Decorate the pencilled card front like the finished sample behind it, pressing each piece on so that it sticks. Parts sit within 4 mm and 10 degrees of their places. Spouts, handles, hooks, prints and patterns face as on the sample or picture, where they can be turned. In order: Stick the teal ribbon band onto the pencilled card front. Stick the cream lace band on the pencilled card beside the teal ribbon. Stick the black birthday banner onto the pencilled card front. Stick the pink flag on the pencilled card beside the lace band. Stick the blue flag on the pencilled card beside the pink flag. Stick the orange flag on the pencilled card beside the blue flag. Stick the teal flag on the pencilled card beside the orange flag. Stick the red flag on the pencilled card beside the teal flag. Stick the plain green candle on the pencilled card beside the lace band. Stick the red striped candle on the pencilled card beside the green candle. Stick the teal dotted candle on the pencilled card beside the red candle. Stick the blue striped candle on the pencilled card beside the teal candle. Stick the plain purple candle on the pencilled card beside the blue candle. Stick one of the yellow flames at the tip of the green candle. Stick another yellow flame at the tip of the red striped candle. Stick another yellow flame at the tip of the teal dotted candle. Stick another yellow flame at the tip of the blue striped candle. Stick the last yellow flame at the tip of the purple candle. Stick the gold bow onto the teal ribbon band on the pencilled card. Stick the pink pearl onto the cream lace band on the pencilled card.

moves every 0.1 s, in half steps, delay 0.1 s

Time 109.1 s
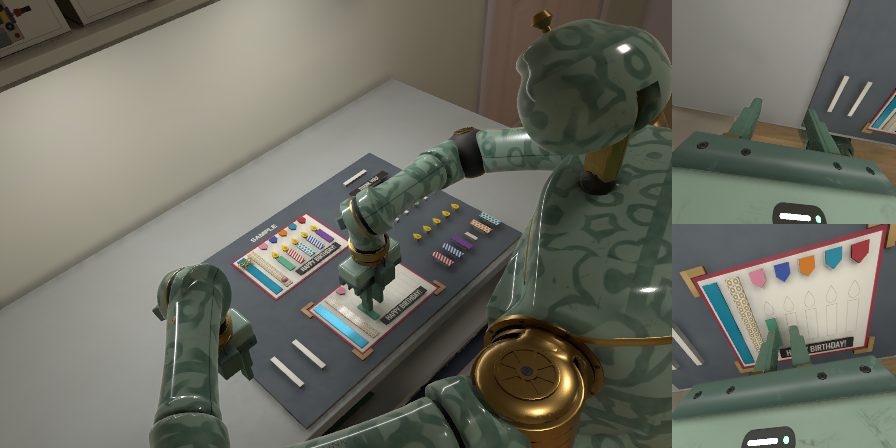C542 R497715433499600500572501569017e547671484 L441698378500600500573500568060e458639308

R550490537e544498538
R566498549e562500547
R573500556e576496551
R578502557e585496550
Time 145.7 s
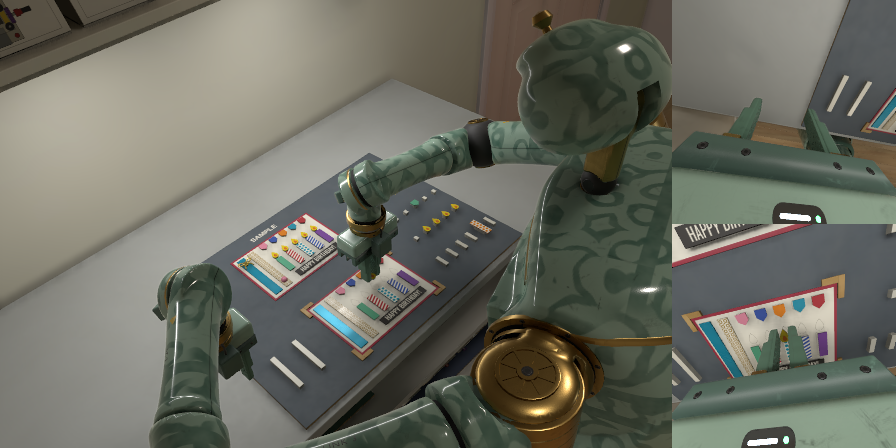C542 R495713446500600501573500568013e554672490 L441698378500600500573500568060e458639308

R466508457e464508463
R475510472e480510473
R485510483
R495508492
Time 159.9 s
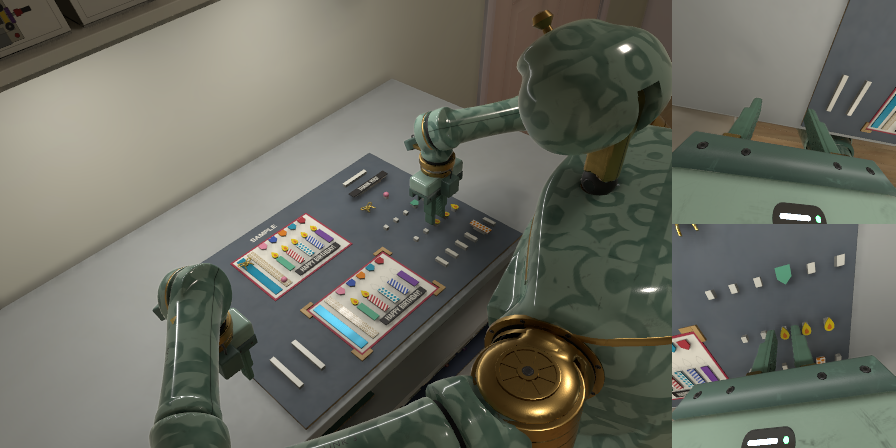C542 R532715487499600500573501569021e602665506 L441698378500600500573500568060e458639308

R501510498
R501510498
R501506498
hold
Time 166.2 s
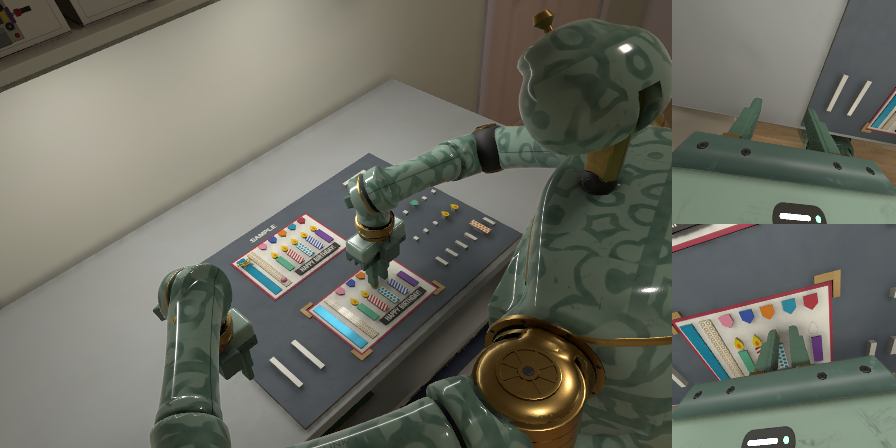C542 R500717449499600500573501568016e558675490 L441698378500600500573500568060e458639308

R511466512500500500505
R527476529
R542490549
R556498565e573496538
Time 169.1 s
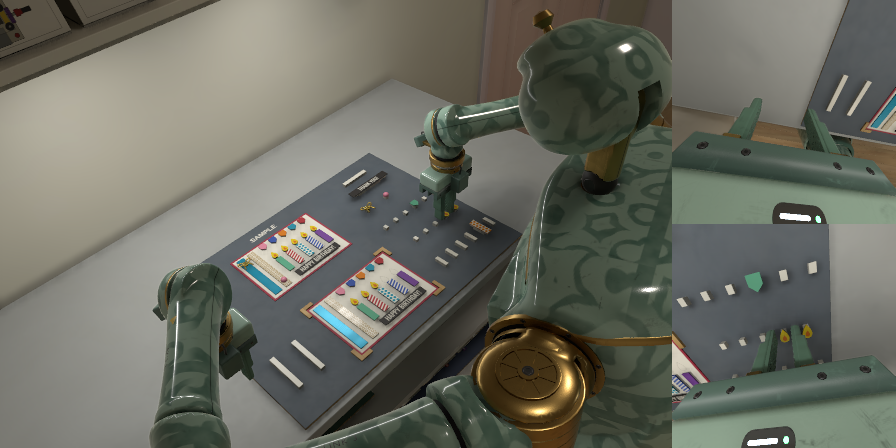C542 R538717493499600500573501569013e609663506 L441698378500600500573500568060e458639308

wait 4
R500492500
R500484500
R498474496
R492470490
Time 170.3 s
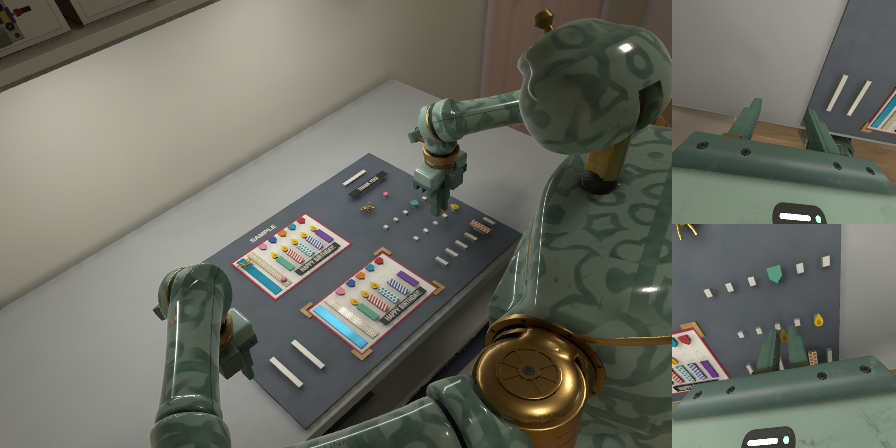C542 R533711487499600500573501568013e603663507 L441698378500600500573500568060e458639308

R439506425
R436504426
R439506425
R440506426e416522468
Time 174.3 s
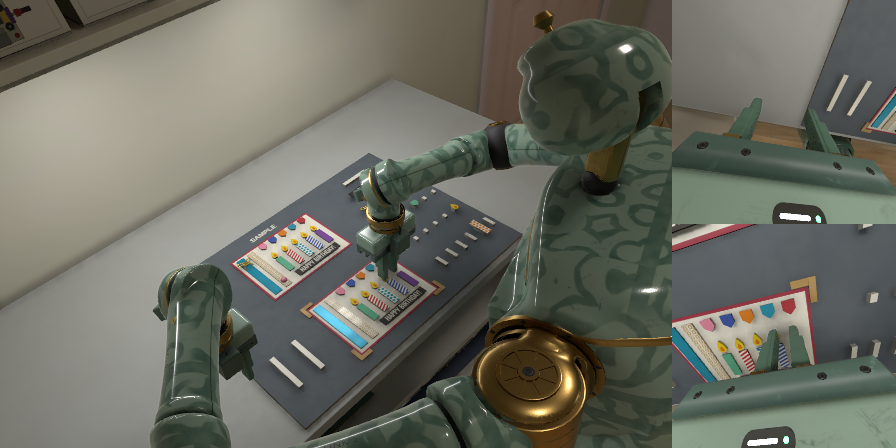C542 R505718453499600500573501568016e565676493 L441698378500600500573500568060e458639308

R505470503
R511466512502500501505
R525476531
R544490550
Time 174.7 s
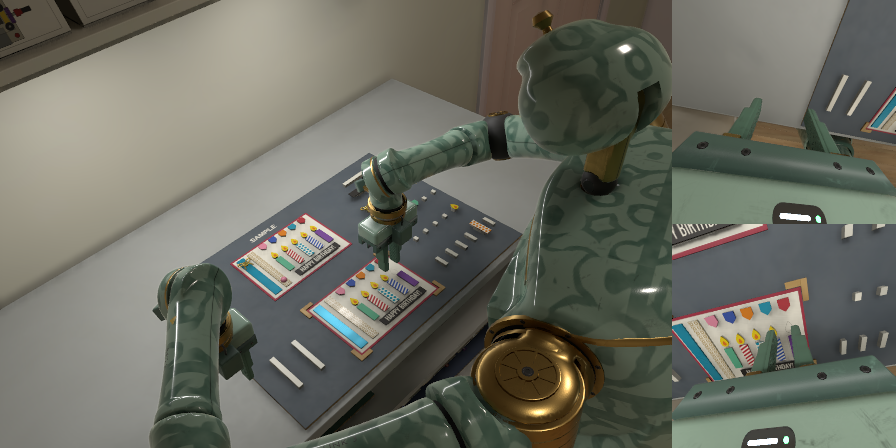C542 R507713455498600500573501569021e564672496 L441698378500600500573500568060e458639308

R558498566e578496531
R564500574e590496530
R567500577e595488526
R568502579e597480522
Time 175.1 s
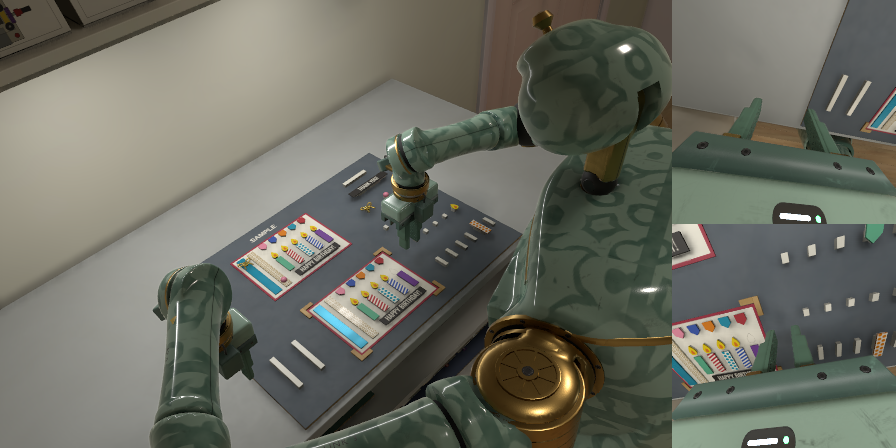C542 R519712470498600500573501568021e580670502 L441698378500600500573500568060e458639308

R568502579e596476517
R567502577e592472512
R563500572
R557502563
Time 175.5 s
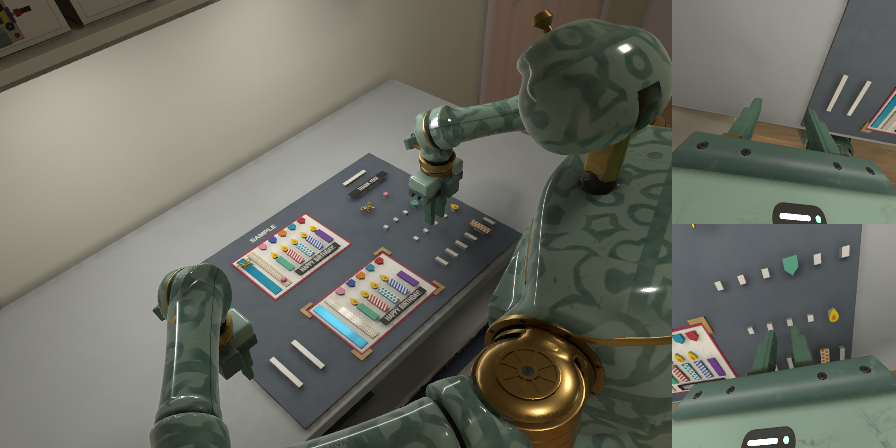C542 R533712486498600500573501569021e601665506 L441698378500600500573500568060e458639308

R544502550
R535504539
R523508527
R514510516
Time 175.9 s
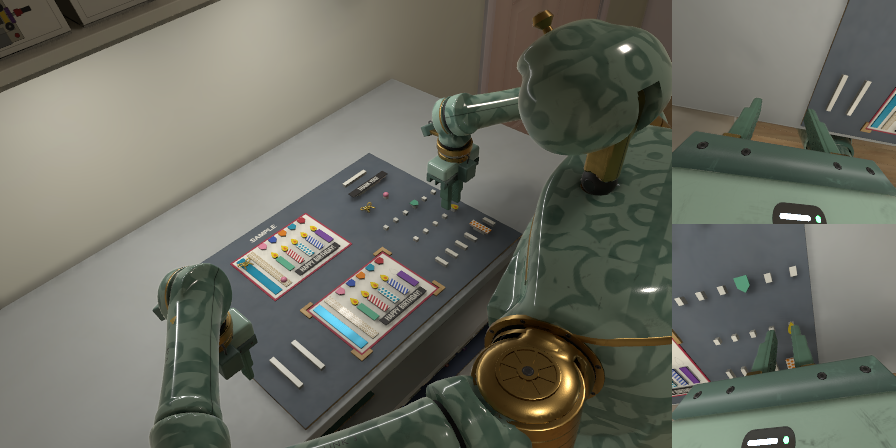C542 R542713497498600501573501569021e614659507 L441698378500600500573500568060e458639308

R506510506
hold
R501502498
hold
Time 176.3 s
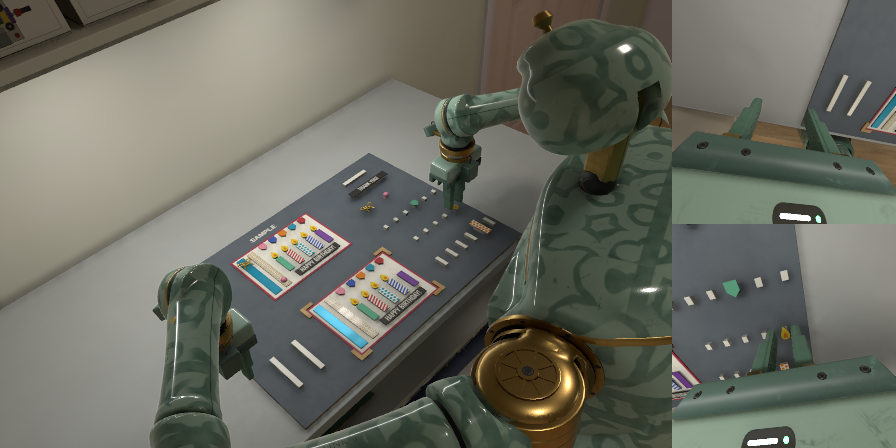C542 R543715498498600501573501569021e616658506 L441698378500600500573500568060e458639308

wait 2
R500506500
R500512500
R501510498
hold
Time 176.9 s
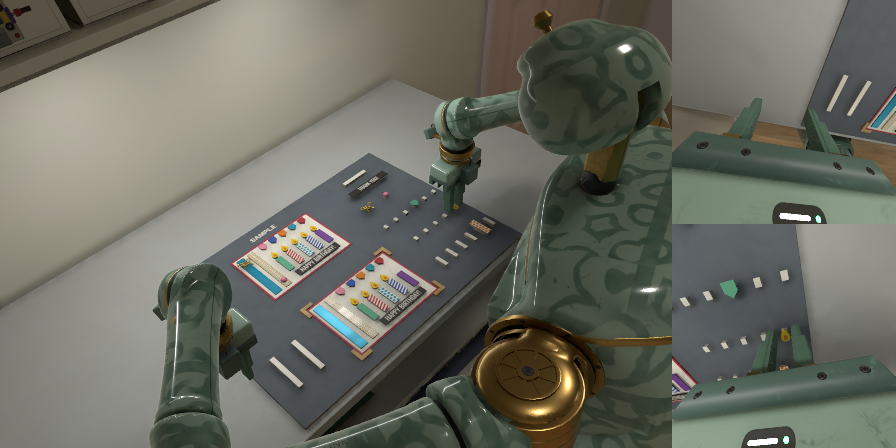C542 R543717498498600501573501569021e616659506 L441698378500600500573500568060e458639308

R502500501
R502500501500500500491
hold
hold
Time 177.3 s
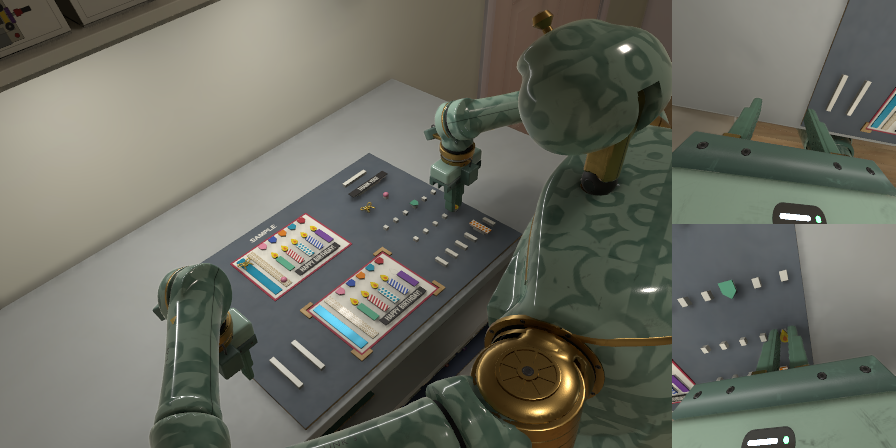C542 R543717498498600501573501569013e616659506 L441698378500600500573500568060e458639308

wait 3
R501492498
R499484497
R497474498
R491470492
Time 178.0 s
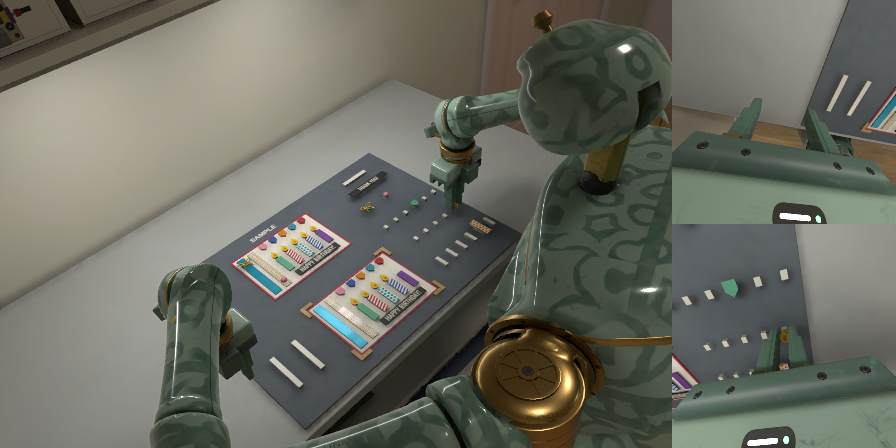C542 R543714498498600501573501569013e615658506 L441698378500600500573500568060e458639308

R477478473
R460490451
R446500437
R441504429
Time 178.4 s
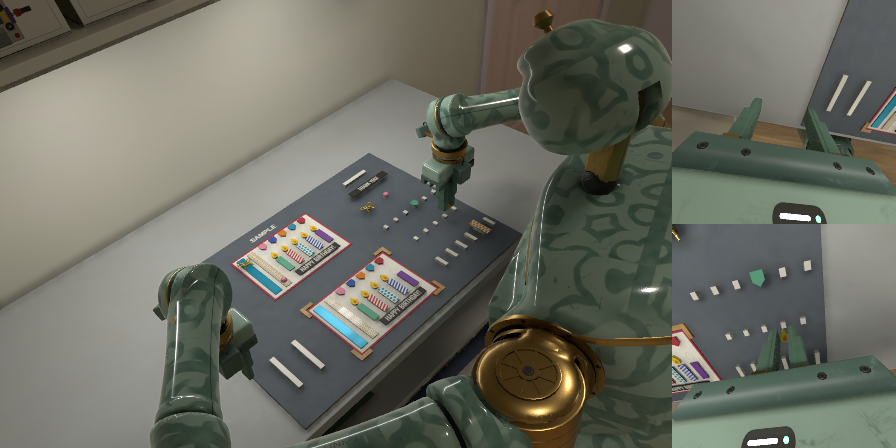C542 R537711491499600501573501569013e610660507 L441698378500600500573500568060e458639308

R439506425
R437506424e409538482
R437506424e408534477
R439506425e411524476
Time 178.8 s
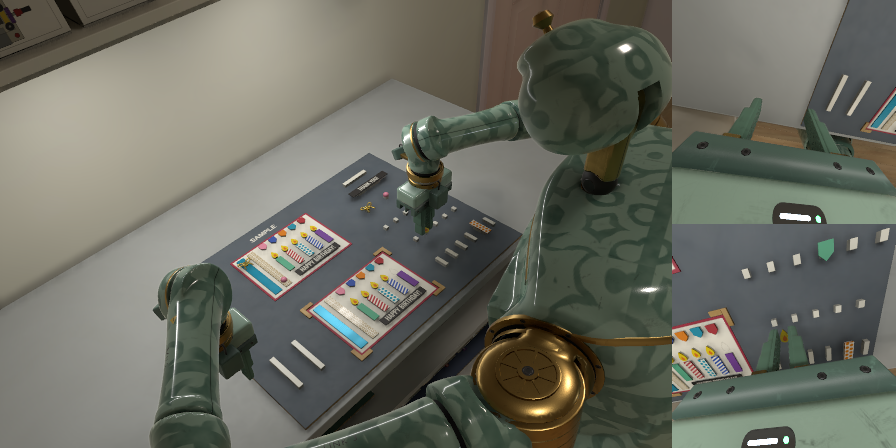C542 R522713473499600501573500568013e586670504 L441698378500600500573500568060e458639308

R444504431e419518474
R451504440e430514472
R460504451e445510474
R472506463e459510479
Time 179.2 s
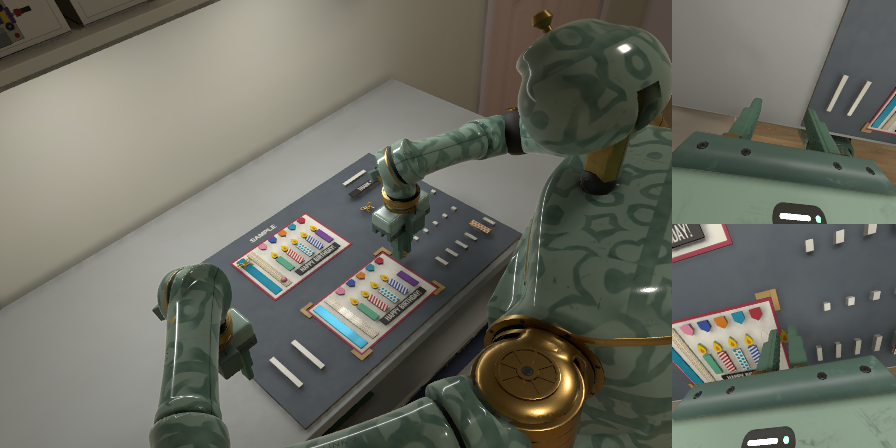C542 R512714461499600501573500568013e574673499 L441698378500600500573500568060e458639308

R480508475
R488512485
R495508492
R499504497
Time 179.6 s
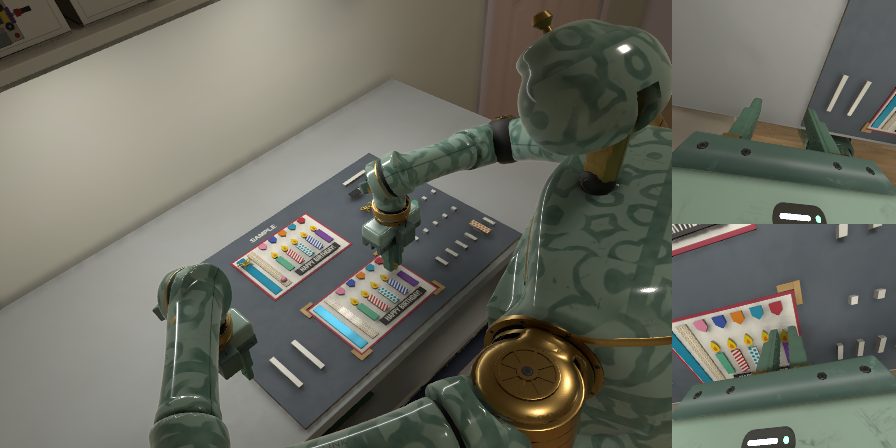C542 R508716456499600500573500568013e567675495 L441698378500600500573500568060e458639308

hold
R500500500
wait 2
R502506501
R502512501498500499500
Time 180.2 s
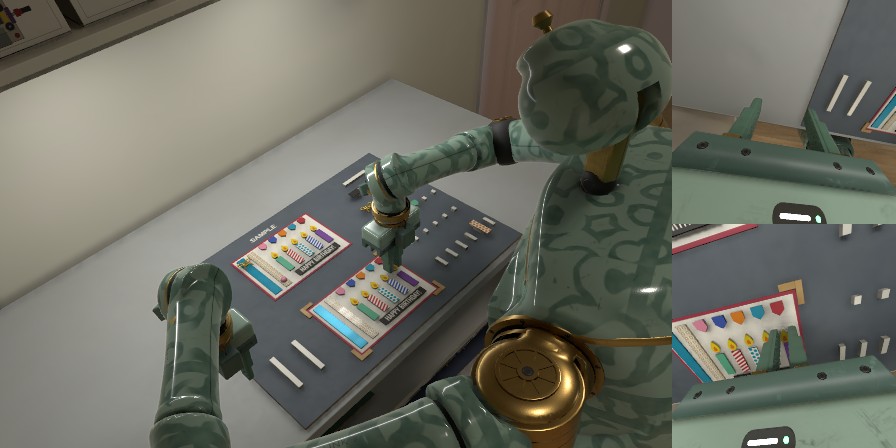C542 R507717456499600500573501568013e567675495 L441698378500600500573500568060e458639308

R502512501
R501508498
hold
hold
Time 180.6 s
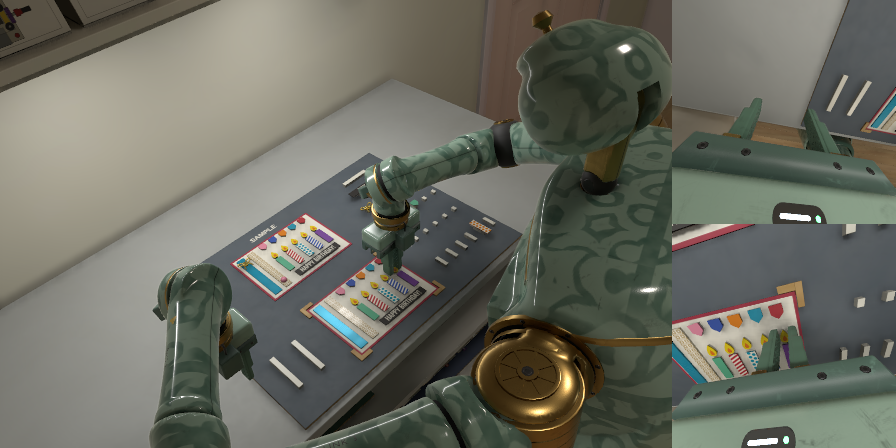C542 R508719456499600500573501568013e568677495 L441698378500600500573500568060e458639308

R501502498500500500503
hold
R500500500
hold
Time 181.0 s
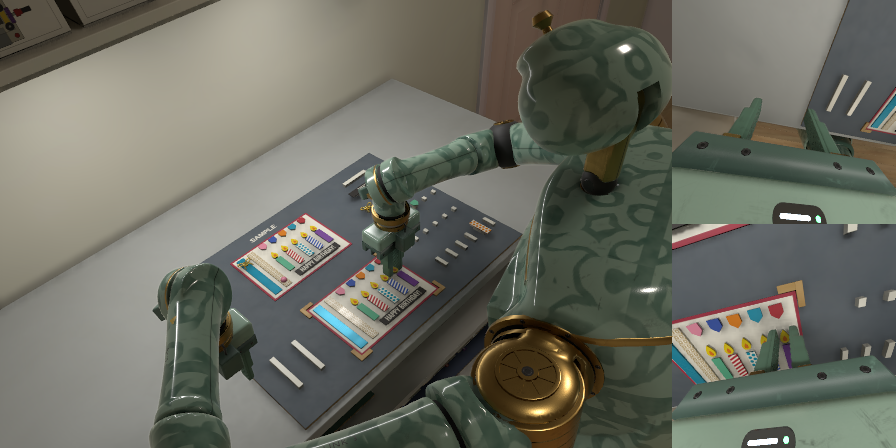C542 R508719456499600500573501568016e568677495 L441698378500600500573500568060e458639308

hold
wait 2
R501490498
R502482501
R512486508
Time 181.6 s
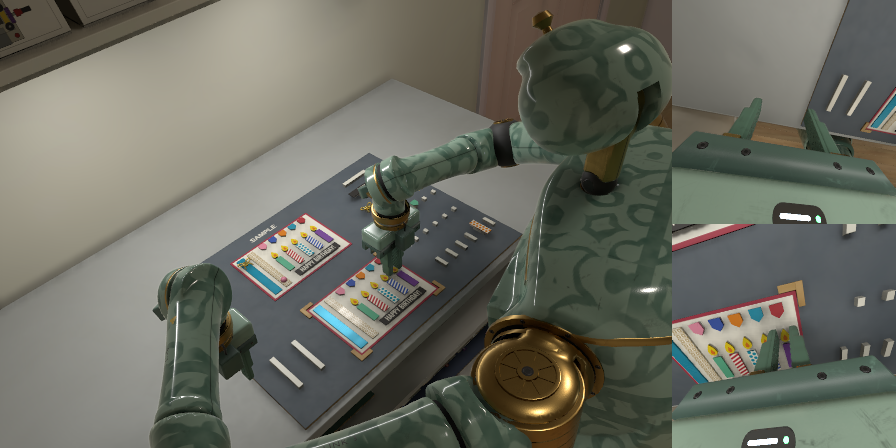C542 R507718456499600500573501568016e568676495 L441698378500600500573500568060e458639308

R519494512
R514502511
R505506503
R501510498
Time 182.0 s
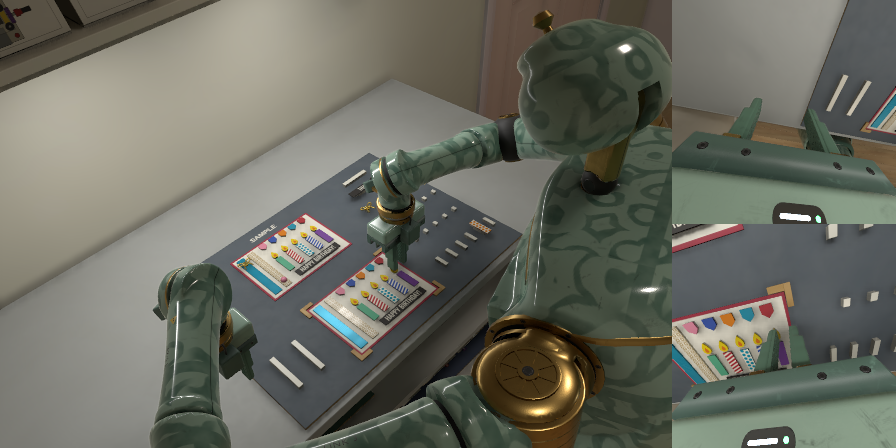C542 R510717458499600500573501568016e570675497 L441698378500600500573500568060e458639308

R501512498
hold
hold
hold
R502496501
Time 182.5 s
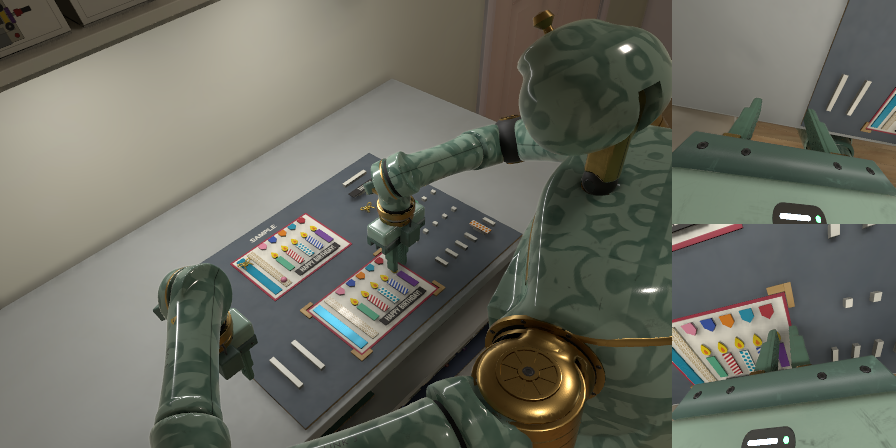C542 R510718458499600500573501568016e571676497 L441698378500600500573500568060e458639308

R502484501e494494501
R500472504
R496468514502500501526
R488476537
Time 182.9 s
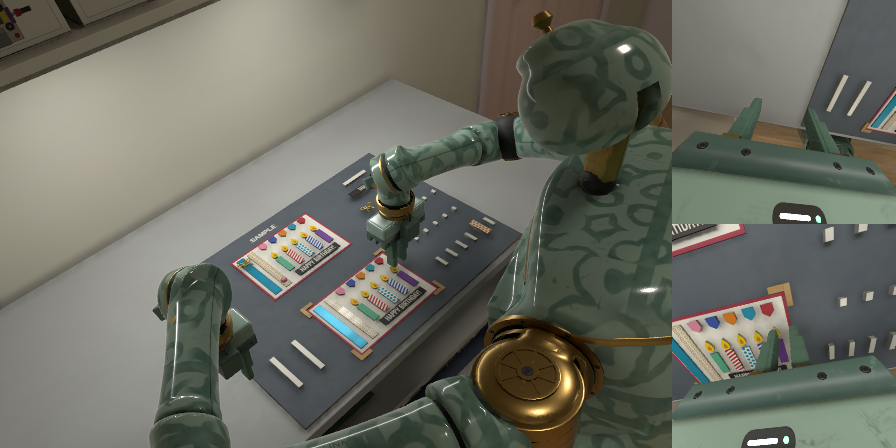C542 R510714459499600500573501569018e570674497 L441698378500600500573500568060e458639308

R483490560
R475496579
R472500591e508500503
R472502596e503504499
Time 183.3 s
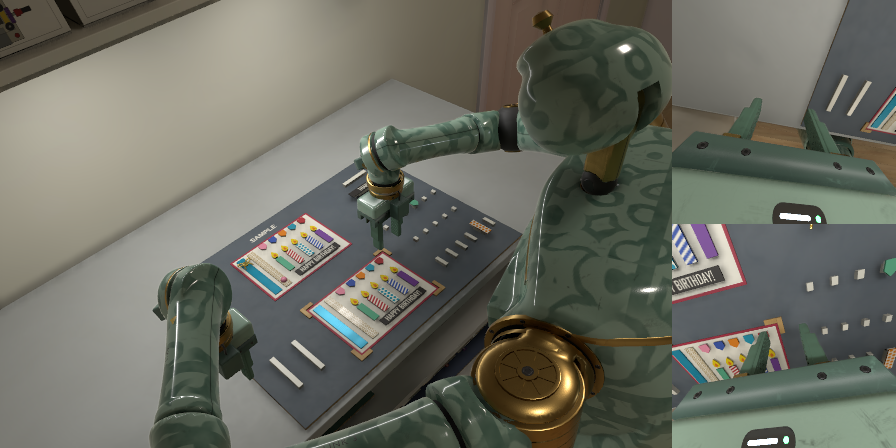C542 R505712473499600500573501568042e571671500 L441698378500600500573500568060e458639308

R473504594e497502498
R474502588e492498497
R476500578e488498497
R482502562
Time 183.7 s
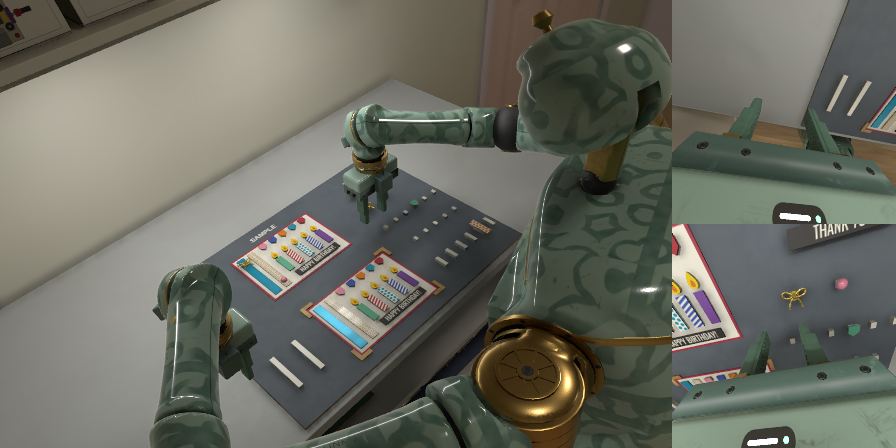C542 R499712494499600500573501568042e570671499 L441698378500600500573500568060e458639308

R487506546
R489508531
R494510517
R497508508
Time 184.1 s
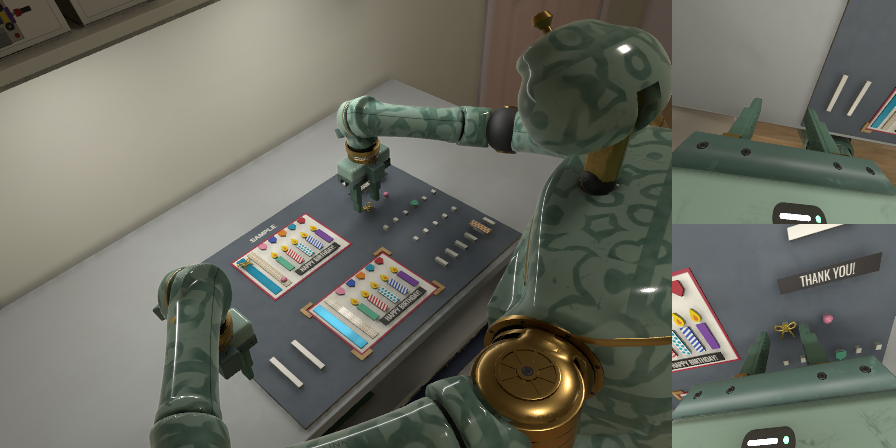C542 R496714501499600500573501568042e569671499 L441698378500600500573500568060e458639308

R501504503
hold
hold
hold
R500506500
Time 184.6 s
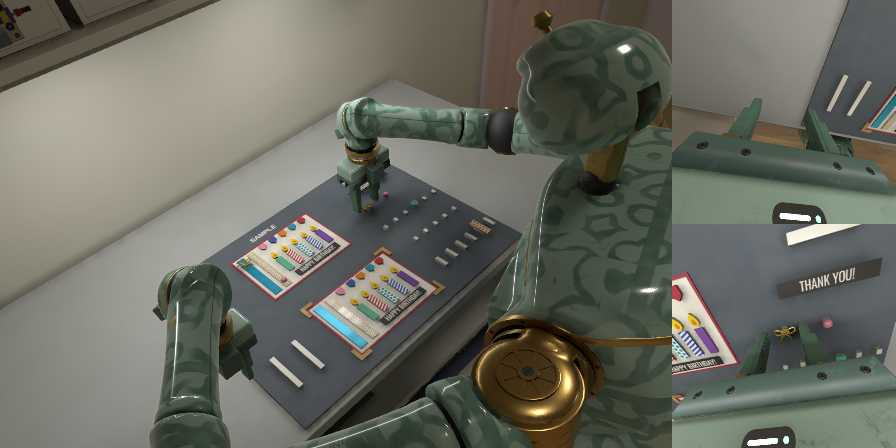C542 R496715502498600500573501568042e569672498 L441698378500600500573500568060e458639308

R502512501
R503510499
R503504499
R500500500
